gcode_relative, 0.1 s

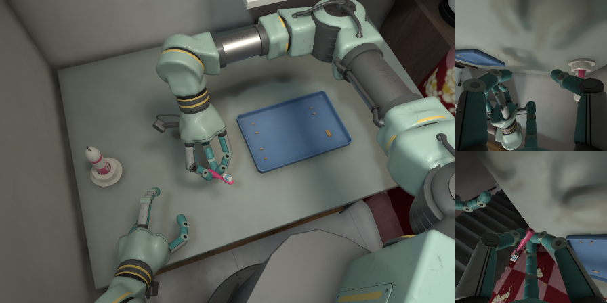R 381 -207 941, -48 32 -82, -24 -94 -23, 4, tips 0 -18 146, 3 4 145, -6 4 146. L 430 -73 928, 33 -76 -56, 55 64 -54, 74, tips 0 45 146, 39 -23 147, -39 -22 147. Camera 238 26 1616, 19 -38 -91, -86 -52 4

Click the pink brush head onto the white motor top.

T1 G91 G1 X12.2 Y8.9 Z4.6 A0.4 B1.7 C-3.8 S51.1
T2 G91 G1 X0.0 Y0.0 Z0.0 A0.0 B0.0 C0.0 S74.6
